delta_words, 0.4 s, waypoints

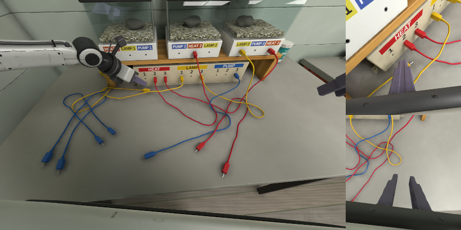R 402 201 243, 2 93 38, 100 0 -7, 30. L -139 360 484, 38 78 50, 79 0 -61, 0. Base. Head 4 51. Camera 415, 0 78 63, 100 0 0

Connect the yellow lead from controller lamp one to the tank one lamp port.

R right 0 L right 5 down 19 away 4 cw 8 open 40 B500500500
